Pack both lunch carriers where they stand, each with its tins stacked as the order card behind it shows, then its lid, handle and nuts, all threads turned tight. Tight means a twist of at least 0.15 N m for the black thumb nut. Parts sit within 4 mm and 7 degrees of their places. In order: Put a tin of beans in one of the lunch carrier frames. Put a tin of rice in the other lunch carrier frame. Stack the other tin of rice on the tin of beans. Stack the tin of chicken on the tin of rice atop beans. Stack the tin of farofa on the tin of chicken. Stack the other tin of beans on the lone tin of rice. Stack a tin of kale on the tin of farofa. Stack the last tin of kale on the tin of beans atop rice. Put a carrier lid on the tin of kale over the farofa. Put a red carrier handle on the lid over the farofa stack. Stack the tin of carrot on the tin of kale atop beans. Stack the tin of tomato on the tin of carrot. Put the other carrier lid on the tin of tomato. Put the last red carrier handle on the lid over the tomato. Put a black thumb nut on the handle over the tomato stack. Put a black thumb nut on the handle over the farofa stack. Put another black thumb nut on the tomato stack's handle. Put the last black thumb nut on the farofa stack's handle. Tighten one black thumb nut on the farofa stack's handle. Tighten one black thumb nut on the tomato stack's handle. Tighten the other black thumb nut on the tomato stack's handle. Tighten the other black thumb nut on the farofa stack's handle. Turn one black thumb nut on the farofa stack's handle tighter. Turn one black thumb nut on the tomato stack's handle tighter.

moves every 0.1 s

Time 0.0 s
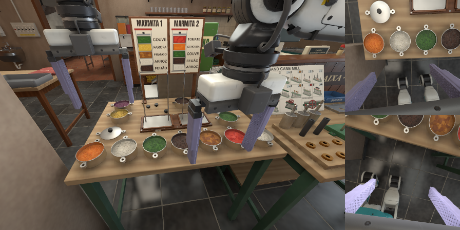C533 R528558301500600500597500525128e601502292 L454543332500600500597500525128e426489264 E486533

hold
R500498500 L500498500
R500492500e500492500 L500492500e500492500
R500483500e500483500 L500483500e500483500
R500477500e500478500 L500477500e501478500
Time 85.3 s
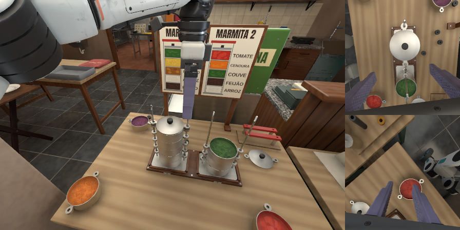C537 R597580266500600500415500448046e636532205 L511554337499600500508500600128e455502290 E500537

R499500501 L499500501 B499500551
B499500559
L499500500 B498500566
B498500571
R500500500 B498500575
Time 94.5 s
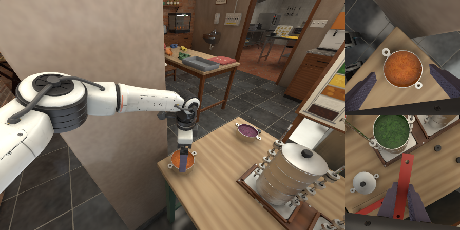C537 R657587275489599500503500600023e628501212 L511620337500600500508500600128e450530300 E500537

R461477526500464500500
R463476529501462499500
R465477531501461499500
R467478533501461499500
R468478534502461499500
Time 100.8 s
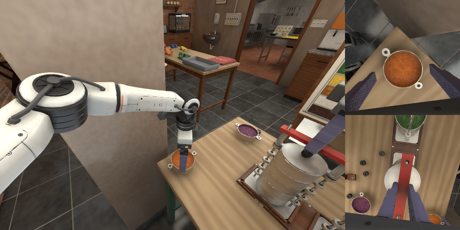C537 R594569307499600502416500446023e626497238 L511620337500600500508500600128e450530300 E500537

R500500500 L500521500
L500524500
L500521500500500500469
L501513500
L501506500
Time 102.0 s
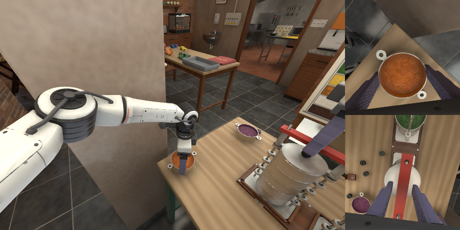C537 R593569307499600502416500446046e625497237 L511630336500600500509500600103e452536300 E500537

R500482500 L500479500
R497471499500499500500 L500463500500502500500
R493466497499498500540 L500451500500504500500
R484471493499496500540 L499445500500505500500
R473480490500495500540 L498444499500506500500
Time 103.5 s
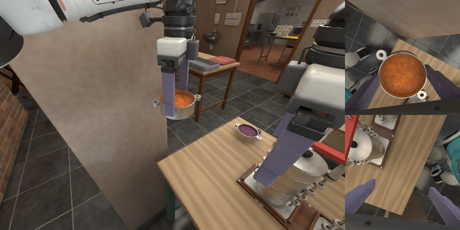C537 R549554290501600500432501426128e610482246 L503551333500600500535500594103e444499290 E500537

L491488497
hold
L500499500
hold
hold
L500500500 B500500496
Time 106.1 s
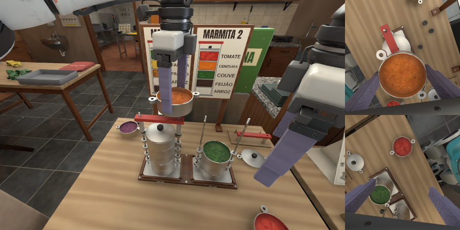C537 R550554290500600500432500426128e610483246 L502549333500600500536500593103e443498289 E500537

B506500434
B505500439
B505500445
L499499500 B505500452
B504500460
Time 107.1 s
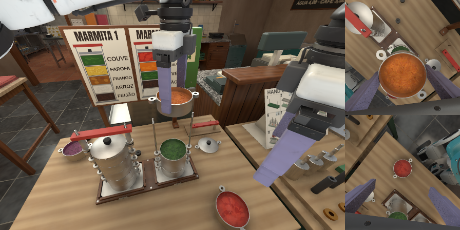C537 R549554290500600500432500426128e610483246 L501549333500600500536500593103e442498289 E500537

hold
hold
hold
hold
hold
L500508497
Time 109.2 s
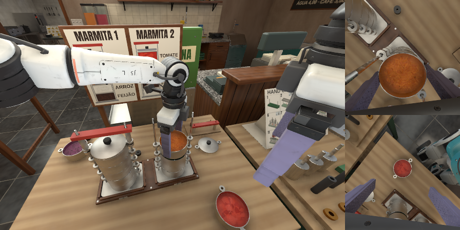C537 R550554290500600500432500426128e610483246 L501595331500600500536500593103e435515297 E500537

L500505499
hold
hold
R500506500 L500501500500500500525
R500511500
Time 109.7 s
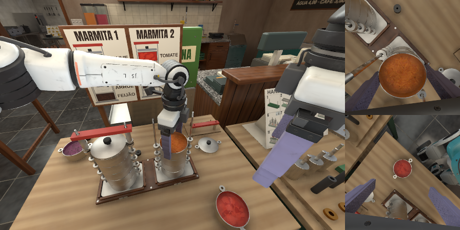C537 R550556290500600500432500426128e610483247 L501596331500600500536500593103e435516297 E500537

R500513500
R500513500 L500499500
R500513500 L499491500
R500514500 L499481500
R500514500 L500468500
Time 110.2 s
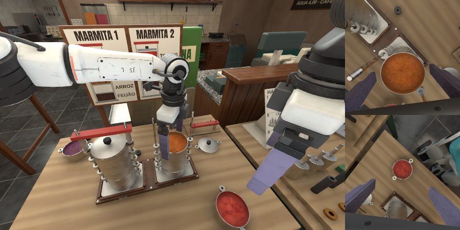C537 R550563290500600500432500427128e611484248 L501591331500600500536500593128e435514297 E500537

R500513500 L500459500500501500500
R500513500 L497461496500506500500
R500513500 L492469490500512500460
R500513500 L483481481500519500460
R500513500 L474493472500524500460
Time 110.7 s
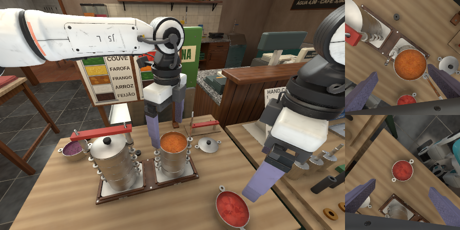C537 R550571290500600500432500426128e610485250 L496574325500600500556499583109e429507293 E500537

R499513500e503506508 L469504466500530500460
R500514500e505509509 L468513464499535500460
R500514500e504509508 L469519464499538501467e462509490
R500513500e503508508 L469522465499538501500e464512489
R500513500e502506507 L469525466499538501500e466516490
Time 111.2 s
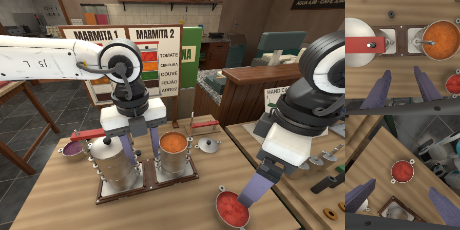C537 R549578290500600500432500427128e612489255 L479583306500600501596499530055e407510288 E500537

R500513500 L471529469499537500500e468518489
R500513500 L475533472499533500500e475521491
R500513500 L480535477500529501500e481521494
R500514500 L487531485500521501500
R500514500 L494524493499513500500
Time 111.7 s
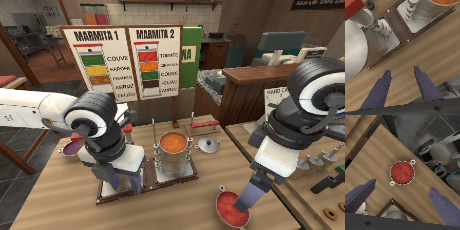C537 R549586290500600500432500426128e612491258 L468600294500600500597500477055e394521283 E500537

R500514500e501506507 L498514498499506500500
R501513500e503509508
R500513500e503510508
R500513500e502509508
R500513500e501507507
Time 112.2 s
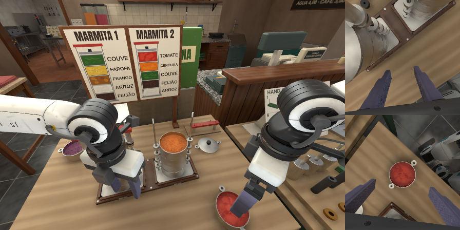C537 R550593290500600500432500426128e612495262 L468602293500600500597500474055e394523283 E500537

R500513500
R500514500
R500513500
R500513501
R500513500
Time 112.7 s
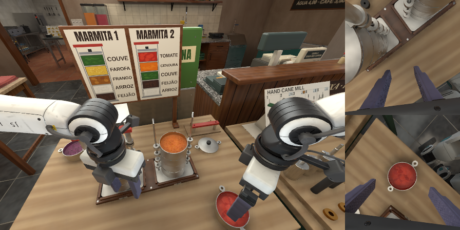C537 R550601290500600500432500427128e611497266 L468602293500600500597500474055e394523283 E500537

R500513500
R500513500
R500514500
R500514500
R500513500
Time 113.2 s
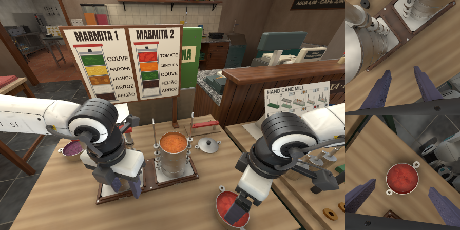C537 R550608290500600500432500426128e609499270 L468602293500600500597500474055e394523283 E500537

R500513500
R500513500
R500513500
R500513500
R500513501
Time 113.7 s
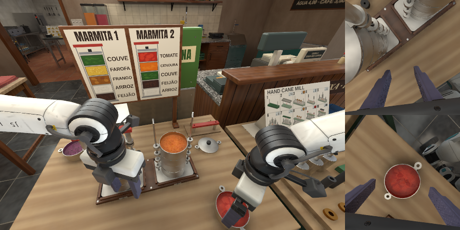C537 R549616290500600500432500427128e607502274 L468602293500600500597500474055e394523283 E500537

R500513500
R500512500
R500507500
R500502500
hold
hold
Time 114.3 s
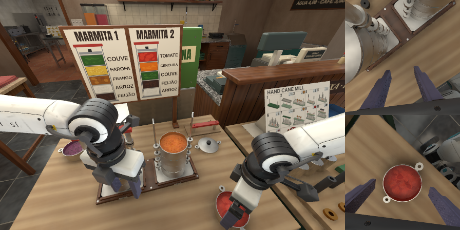C537 R549620290500600500432500427128e606504277 L468602293500600500597500474055e394523283 E500537

R501511500500499500500e501510505
R501522499e502521510
R500525499e503525511
R500521500500500500469e501520509
R500513501
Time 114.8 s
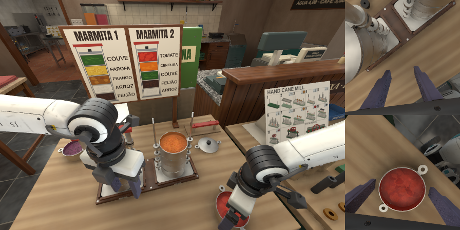C537 R550630290500600500433500426128e606513282 L468602293500600500597500474055e394523283 E500537

R500505501
R500501500
hold
hold
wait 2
R500492500500501500490 L500488500
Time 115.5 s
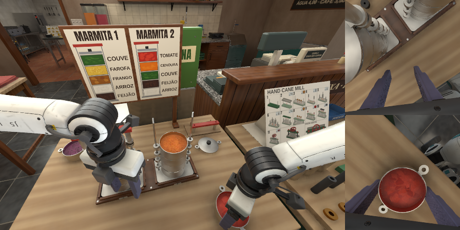C537 R550630290500600500433500426103e606514282 L468602293500600499597500474055e394523283 E500537

R500482500500504500500 L500474500
R499468503500512500500 L500460500
R498456506500520500500 L500451500e500475491
R498450509500527500500 L500448502500498500500
R497449510500531500500 L500450506500496500500
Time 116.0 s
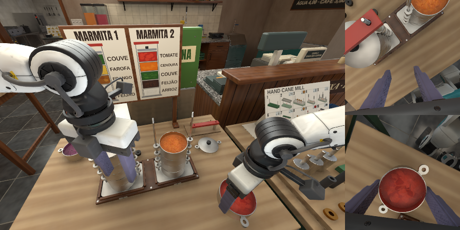C537 R549609293500600500411500454103e609504274 L468577294500600500597500476055e394513280 E500537

R497449512500535500500e502479481 L499455518500492500500
R497450513500537500500e500480483 L498460531500488501500
R496451513500538500500e500486487 L499467541500485501500
R496451514500538500500e498488490 L499473546500483500500
R496451515500538500500e494485490 L499479550500482500500
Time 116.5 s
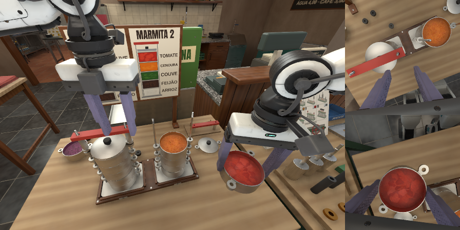C537 R547582300500600500403500523103e610494265 L467558314500600499600500502055e400505280 E500537

R496451516500538499500e493488494 L498484551501481500500
R496451517500537499500e491490498 L498491550501481500500
R495452519500536500500e490491501 L499497550501481500500
R494454522501532500500e488494506 L499505549501481501500
R494459524501528500500e486496510 L499513547501481501500
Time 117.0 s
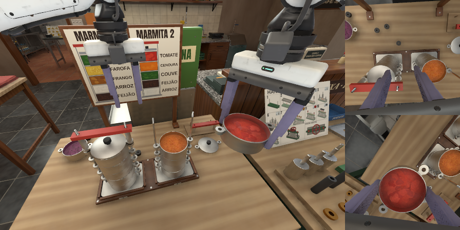C537 R544555311500600500438500578103e605489264 L466556340500600499593500537055e414504288 E500537

R494471523500521500500e486498513 L498522543501481500500
R495484520500513500500e489502514 L498529538502481500500
R497494512501506500500e494503508 L499535533502481501500
L500540528501481501500
L500544523501481500500
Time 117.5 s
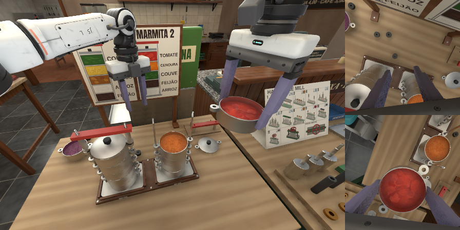C537 R543549318500600500452500588103e600489269 L466573359500600499574501568055e426513295 E500537

L499547519501481500500
L499550515501481500500
L500551512501482500500
L500552509501482500500
L500554507501483500500
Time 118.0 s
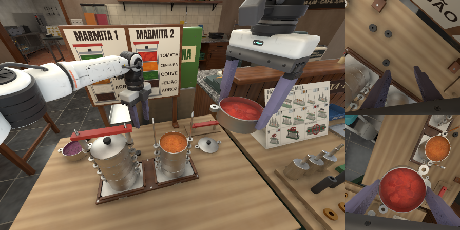C537 R543549317500600500452500588103e600489269 L465601365500600500545500589055e430527299 E500537

L500555504501484500500
R500499500 L500552503500486500500
L500542502500489500500
L500530501501493500500
L500515500501497500500
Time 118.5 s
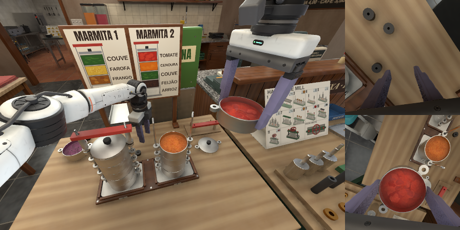C537 R543549317500600500452500588103e600489269 L465624366500600500526500597055e433541300 E500537

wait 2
L500500500500500500500
hold
L500500500 B500500504
B501500516
B503500533
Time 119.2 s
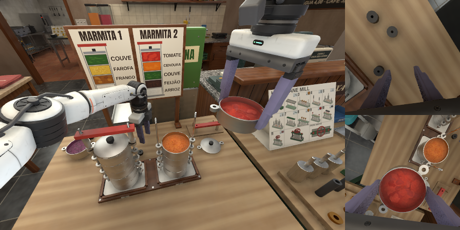C537 R543549318500600500452499588103e600489268 L465624367500600500526500597055e434541301 E500537

R498499501 L498500500 B504500549
B505500559
L498500500 B505500565
B506501566
B505501561
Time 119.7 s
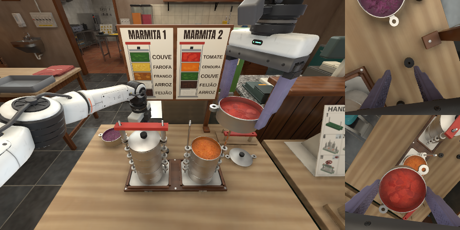C537 R542549318500600500452500588103e601489267 L465624367500600500526500597055e435541302 E500537

R499500500 B504500551
B503500538
L502499499 B502500522
R501499499
R502499499 L502500500
